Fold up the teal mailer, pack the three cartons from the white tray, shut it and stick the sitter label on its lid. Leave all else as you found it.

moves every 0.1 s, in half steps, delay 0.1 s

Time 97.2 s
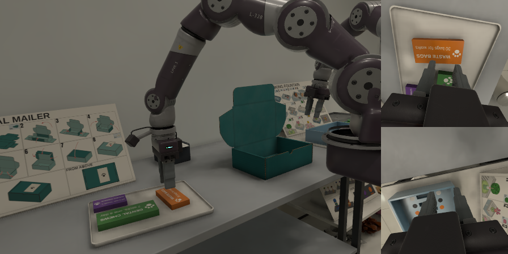C512 R632560543481598505449486585035e650464483 L475576416500600500536500407035e517466398

R500496500 L500498500
hold
hold
hold
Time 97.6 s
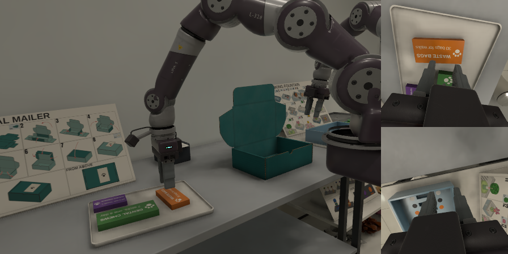C512 R631559543481598505449486585035e650464483 L474576417500600500536500407035e517466398

R501494498 L501494498
R501482498e499484502 L501480498e500486500
R501466498e499466502 L501464498e499468502
R503454497e499456502 L501452498e499456502
R501448498e500454500 L501448498e502454501
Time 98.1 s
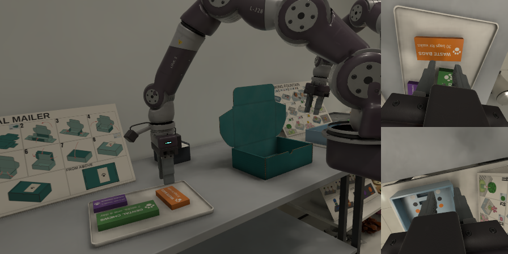C512 R631555543481598505449486585035e650460483 L474572417500600500536500407035e518462398

R501448498e498456499 L501448498e502454501
R501456498e499460502 L501456498e499460502
R501470498e498468506 L501470498e495470503
hold
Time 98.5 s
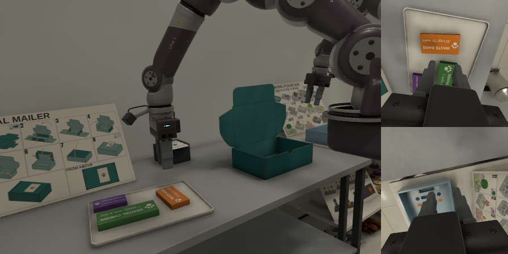C512 R631545543481598505449486585035e650450483 L474561417500600500536500407035e518452398

hold
hold
hold
hold
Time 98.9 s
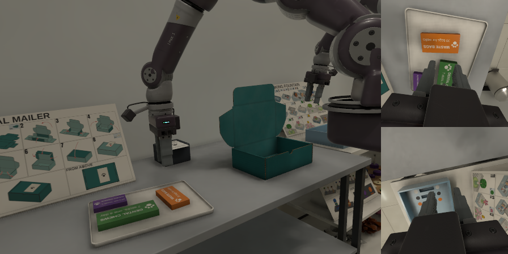C512 R631543543481598505449486585035e650448483 L474560417500600500536500407035e517450398

B500502500
B500511500
B501526501
L497502495 B501540501
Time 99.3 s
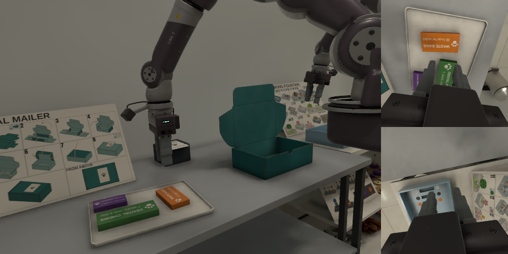C512 R631544543480598505449486585035e648448482 L473559416499600500536500407035e516450397

B501548502
B501549502
B501542501
B501529501
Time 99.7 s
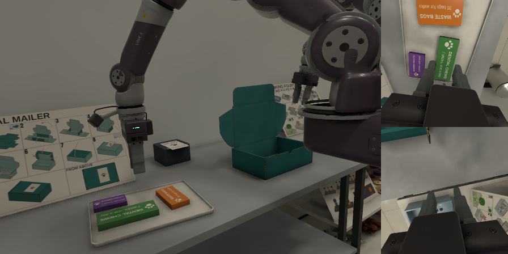C512 R611543532481598505448486584035e630447473 L455560405500600500537500407035e499450387

R512502505 B500513501
hold
hold
hold
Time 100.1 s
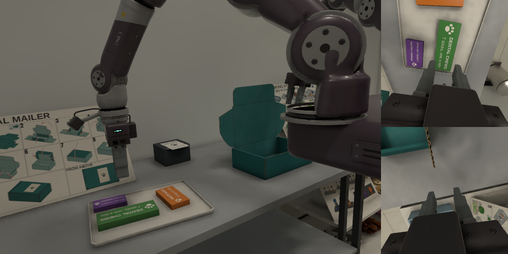C512 R605543529481598505448486584035e624448469 L449560401500600500537500407035e493450383

hold
hold
hold
hold
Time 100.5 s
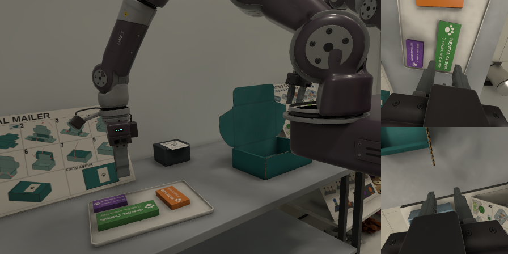C512 R605543529481598505448486584035e624448469 L449560401500600500537500407035e492450383

hold
hold
L500548494500498500539
L497594492
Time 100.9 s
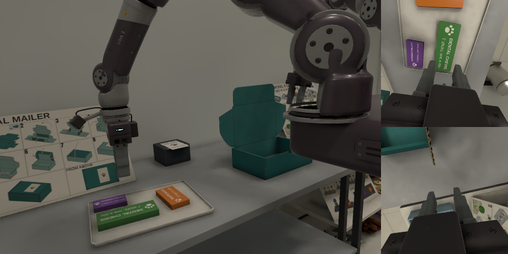C512 R605543529481598505448486584035e624448469 L449560401499600500537500407035e491453384

L498602493500498500500
L500588494
L501570496
L504554498
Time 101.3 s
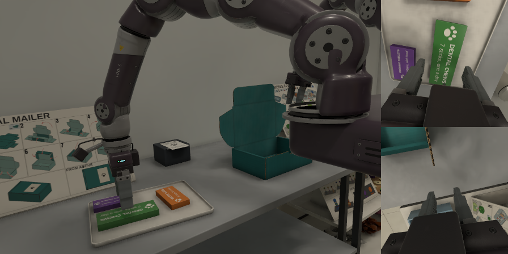C512 R605543529481598505448486584035e624448469 L448580400501600500538499408074e485465385

L503528500
L501508498
hold
hold
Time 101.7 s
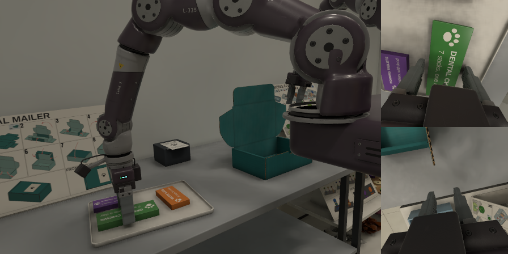C512 R605543529481598505448486584035e624448469 L449587400500600500538500408074e483471386

hold
hold
L501498498500500500479
hold
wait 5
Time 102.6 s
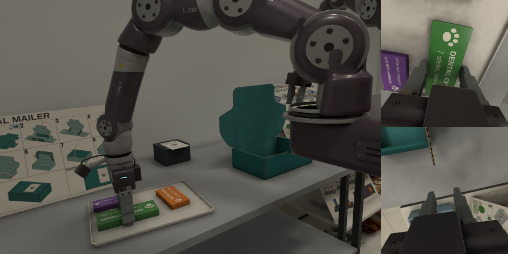C512 R605543529481598505448486584035e624448469 L449587400500600500538500408058e483471386

hold
hold
L503498500500500500494
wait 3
L500458500
L504418501500498500500
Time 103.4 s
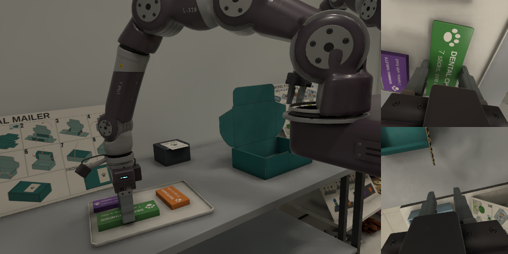C512 R605543529481598505448486584035e624448469 L449587400500600500538499408057e483471386

L529404515
L558412534500496500500
L586442553500494500500
L607472566500494497500
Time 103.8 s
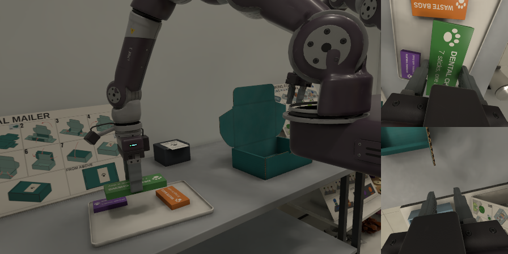C512 R605543529481598505448486584035e624447469 L457568405498600500541501409057e492455387

L616486571500494497500
L617488569501494498500
L618488568503494497500
L617486569501494496500
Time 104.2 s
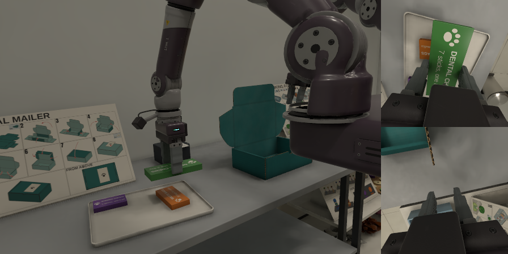C512 R605543529481598505448486584035e624448469 L481565421498600500545500411057e506447397

L617486570500494497500
L616488571501494498500
L616492574
L614494573503496497500
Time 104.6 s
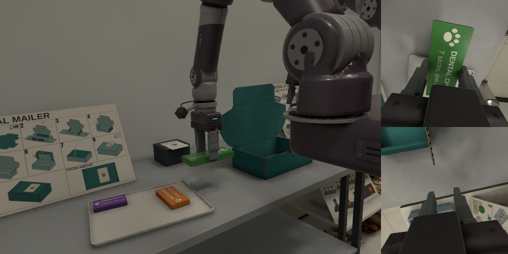C512 R605543529481598505448486584035e624448469 L507563436499600499549500413057e522444406

L612496576
L611498580500498497500
L611498580500498497500
L609500579
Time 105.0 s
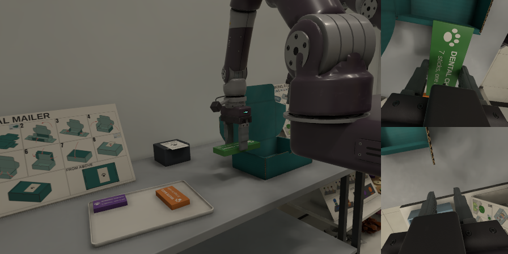C512 R605543529481598505448486584035e624448469 L534562455499600499551499414057e541447417

L611500580
L609502581503498497500
L605508577
L596518570
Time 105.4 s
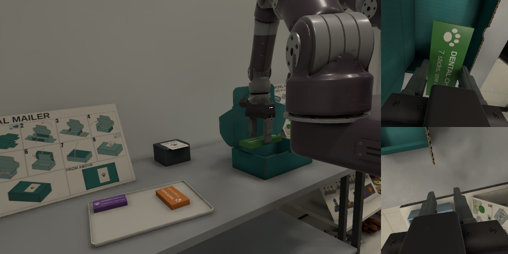C512 R606543529481598505448486584035e624447469 L557564473499600499552499415057e555456425

L566546546
L530574521
L509584505
L501576498
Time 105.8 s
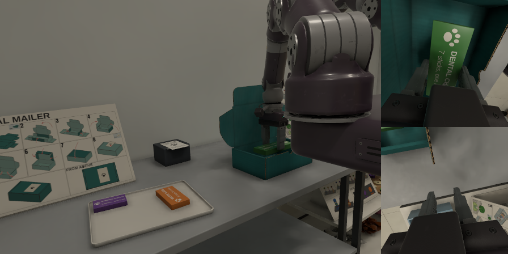C512 R605543529481598505448486584035e624447469 L567578479500600499552499415057e561470431

L500560497
L500542497
L498520499
hold
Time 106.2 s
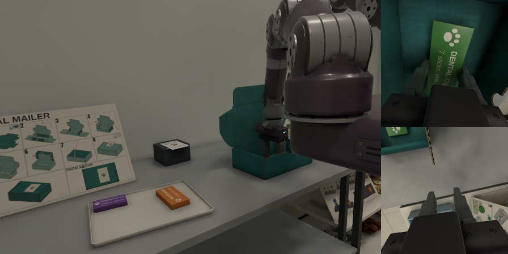C512 R606543529481598505448486584035e624447469 L567587479500600499552499415057e561477433

hold
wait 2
L500474497500500500517
L500442497
L498408496
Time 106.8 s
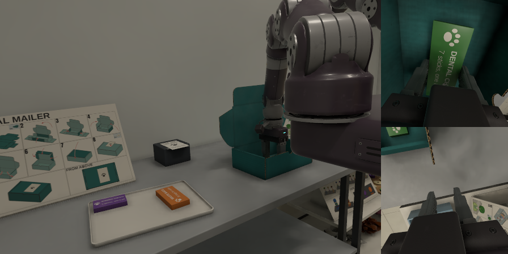C512 R605543529481598505448486584035e624447469 L567584479500600500552500415074e561473432

L491392489500498500500
L459410467500488500500
L428444443500480500500
L408472429497476500500
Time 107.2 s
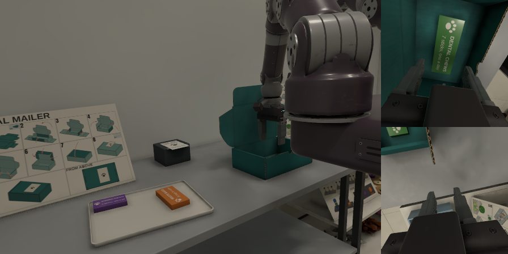C512 R606543529481598505448486584035e624447469 L563566477500600501555501417074e558459427

L401488422497474500500
L399494421499474502500
L399496421499474502500
L399496421499474502500
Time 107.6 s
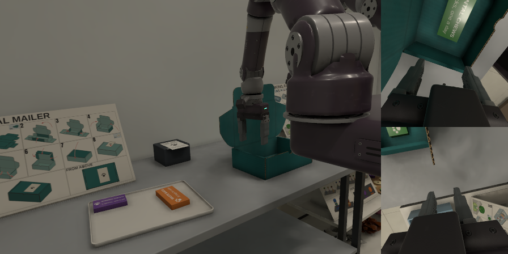C512 R605543529481598505448486584035e624448469 L539562459500600501571500430074e542447417

Re499504502 L398496419499472502500e435478471
L396498421499466502500
L395502425497456500500
L393508431499438502500
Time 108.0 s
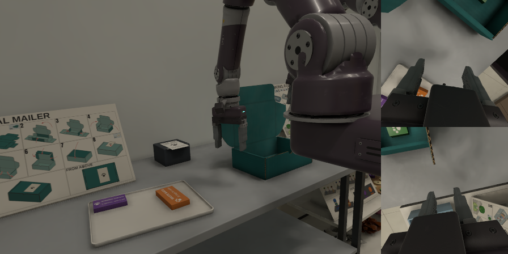C512 R605543529481598505448486584035e624448469 L520562445501600501584500445074e532444412

L389514436499422502500
L388518437499414502500
L388518440499410502500
L388518440499408502500
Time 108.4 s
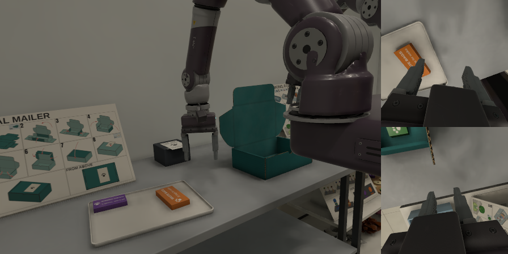C512 R605543529481598505448486584035e624448469 L496565432501600501600499496074e516446405

L395518444499414502500
L434512464497446503500
L478502486497480503500
L497498497
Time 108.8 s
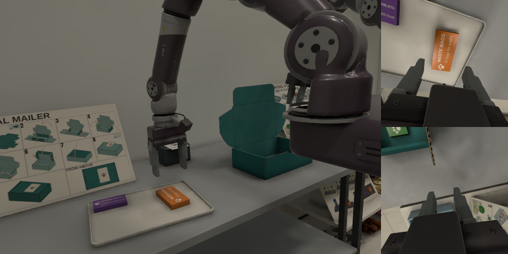C512 R605543529481598505448486584035e624448469 L476569421501600500585499552074e503451398

hold
L500504500500500500497
L503534500500504500500
L506564500
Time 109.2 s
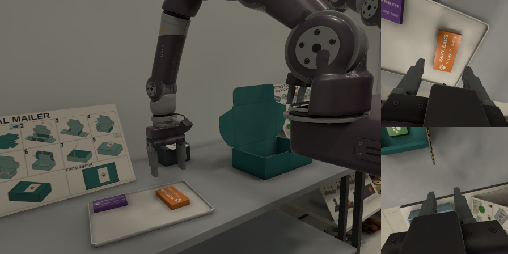C512 R605543529481598505448486584035e624448469 L475570422500600500585500552071e502453400

L506566500502504501500
L503554500
L501544498
L503538497500500500500
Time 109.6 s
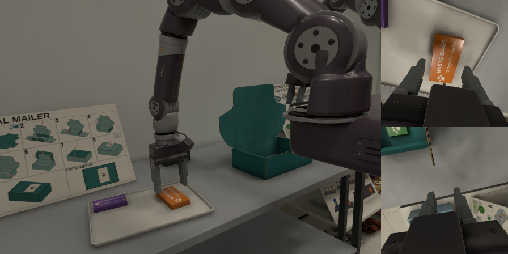C512 R605543529481598505448486584035e624448469 L476582422500600500587500550071e499461402

L501522498
hold
hold
hold
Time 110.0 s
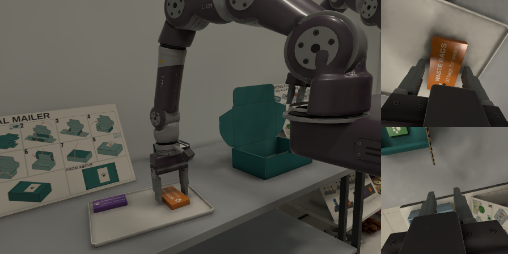C512 R605543529481598505448486584035e624448469 L476587422500600500587500550071e498466404

hold
L501498498500500500479
hold
hold
hold
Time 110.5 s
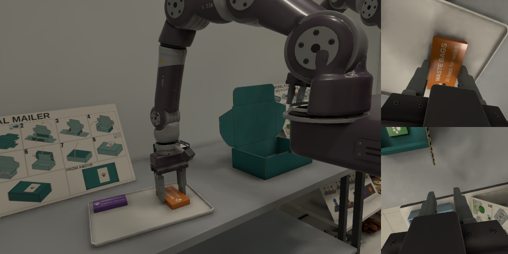C512 R605543529481598505448486584035e624448469 L476587422500600500587500550055e498466404

L500498497500500500495
hold
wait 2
L501460498500504500500
L504422501500510500500
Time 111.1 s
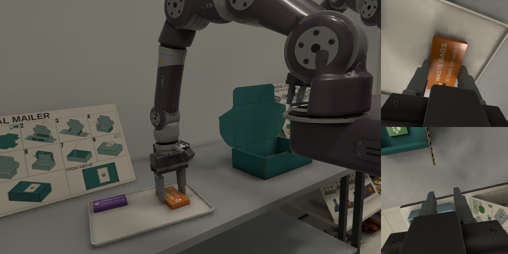C512 R605543529481598505448486584035e624448469 L476584422500600500587500549054e499463403

L523406510500532500500
L548410521500556500500
L576436534498576499500
L597466547498592499500
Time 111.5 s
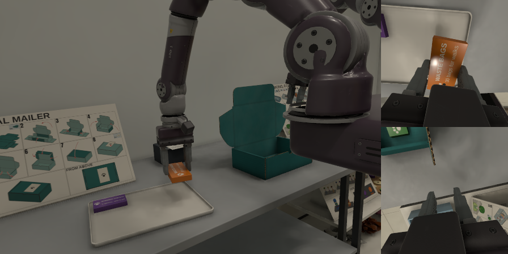C512 R605543529481598505448486584035e624448469 L486567426499600500599501513054e510448402

L606480552500598497500
L609482552500598497500
L610484556501588498500
L611488559501576498500
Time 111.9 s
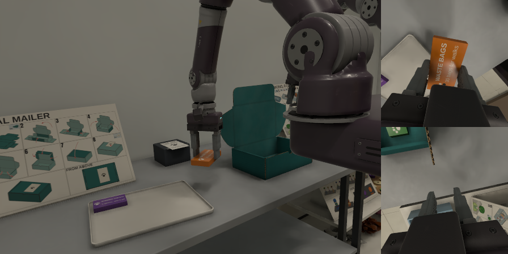C512 R605543529481598505448486584035e624448469 L506563436499600499588501452054e521445407

L610494566500552497500
L606498573500530497500
L603500576503518497500
L603500576503514497500
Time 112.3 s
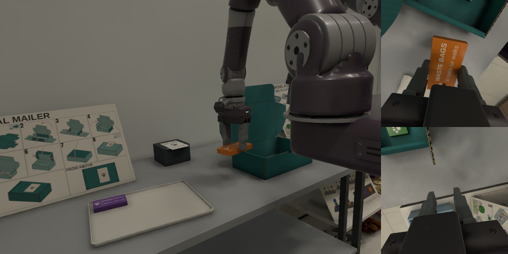C512 R605543529481598505448486584035e624448469 L532562454499600499565500424054e540447416

L603500576503514497500
L603500576501514498500
L603502576501514498500
L598508574503512497500
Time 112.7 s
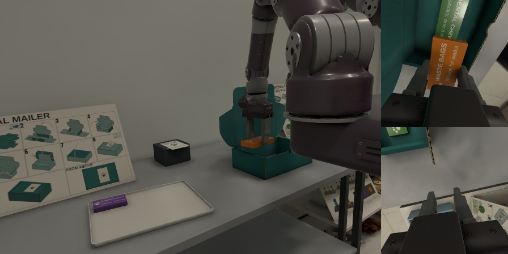C512 R606543529481598505448486584035e624448469 L555563470499600499557500418054e554454424

L575532554503510497500
L548560533
L524572515501502498500
L507570504
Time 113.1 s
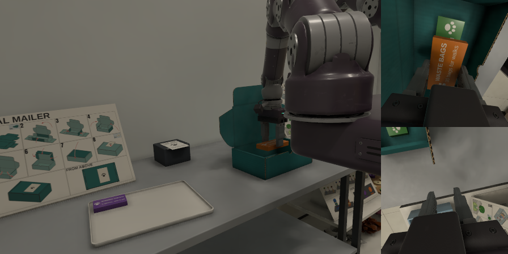C512 R606543529481598505448486584035e624448469 L566574479500600499553499415054e561467430

L500556500
L500538497503500500500
L498520496
hold
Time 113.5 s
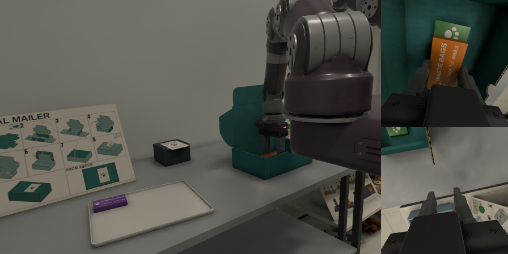C512 R605543529481598505448486584035e624448469 L566583479500600500553500415054e561474432

hold
hold
hold
L500468497500500500518
L498436496
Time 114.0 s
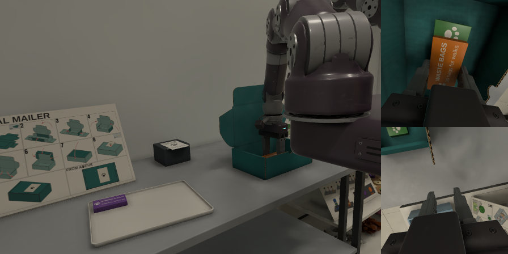C512 R605543529481598505448486584035e624448469 L566583479500600500553500415055e561474432

L486410485
L467402471
L434432448500502500500
L407470427497504500500
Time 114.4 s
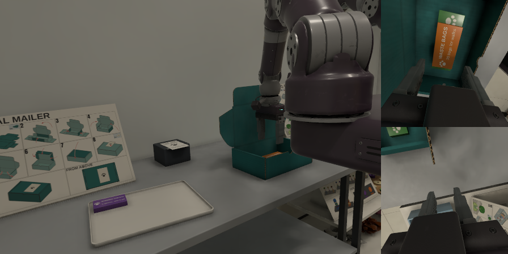C512 R606543529481598505448486584035e624448469 L561564475500600501553501415072e558459427

L395490417497504500500
L392496414
L393496413499502502500
Re499504502 L393496416e434472469
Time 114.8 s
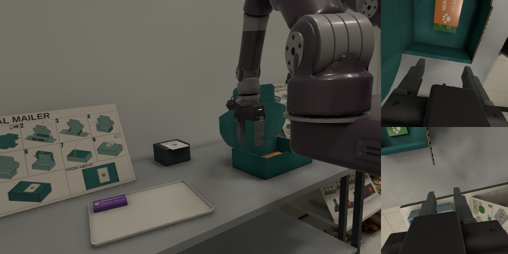C512 R605543529481598505448486584035e624448469 L538562458501600501551500414072e545449419

L392496420499504502500
L387498423
L382500432499504502500
L379504441499504502500
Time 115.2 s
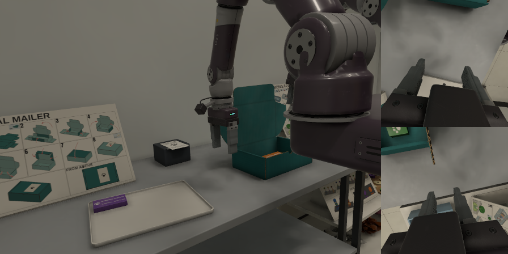C512 R605543529481598505448486584035e624448469 L511562441501600501548500412072e526444409

L376508451497504503500
L372510458497506503500
L370510461
L370508461500504503500
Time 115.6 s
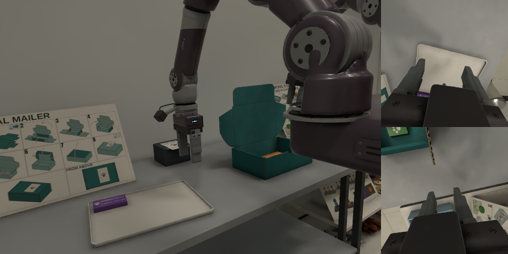C512 R605543529481598505448486584035e624448469 L484564432501600500545499411072e510449403

L370508461500506503500
L371508463500506503500
L371510463500504503500
L371510463500504503500
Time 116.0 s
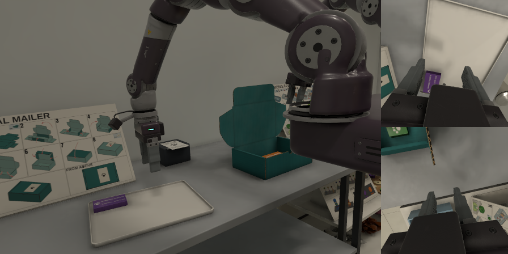C512 R605543529481598505448486584035e624448469 L459566426501600500542500409072e498455399

L371510463499506504500
L380510465499506504500
L425506477
L474500491
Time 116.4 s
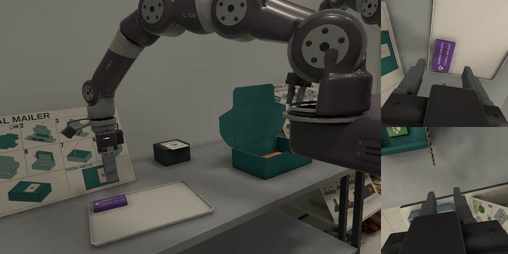C512 R605543529481598505448486584035e624448469 L433568419501600500539500408072e485470393

hold
hold
L503498500500500500500
hold
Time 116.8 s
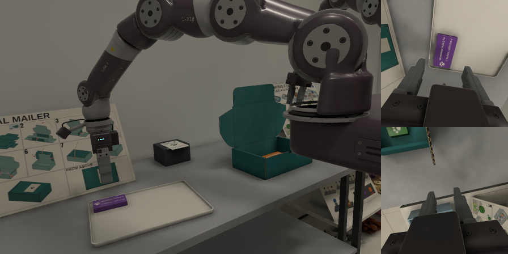C512 R605543529481598505448486584035e624448469 L432568418500600500539500408072e484472392

L501518498500500500488
L503552500
L503568500
L503558500
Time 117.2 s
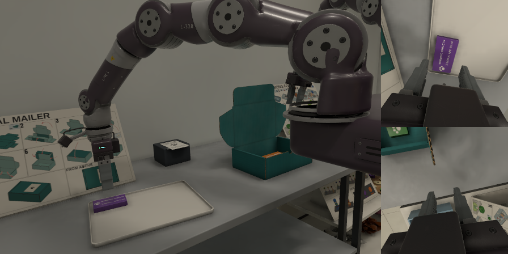C512 R605543529481598505448486584035e624448469 L432578419500600500539499408060e482479393

L503546500502502501500
L503542497
L503530497
L501512498
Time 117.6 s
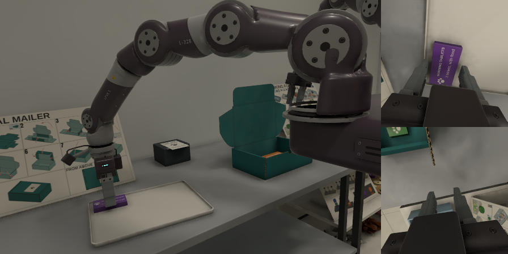C512 R605543529481598505448486584035e624448469 L432586418500600500538500407060e481485394

hold
hold
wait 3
L503496500
hold
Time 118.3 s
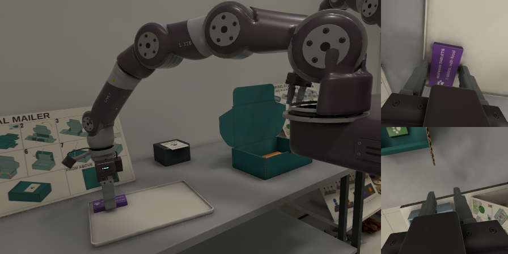C512 R605543529481598505448486584035e624448469 L432587419500600500538500407060e481486394

hold
L501498498
hold
L501498498500500500484
hold
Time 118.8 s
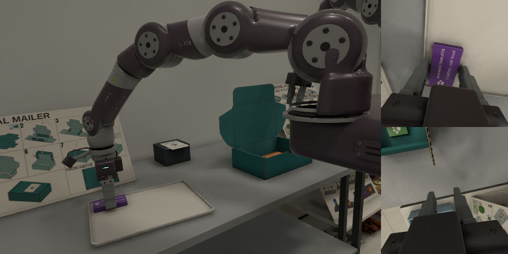C512 R605543529481598505448486584035e624448469 L432587419500600500538500407059e481486394

hold
hold
L501498498500500500495
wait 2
L501458498502498501500
L507418501500498503500
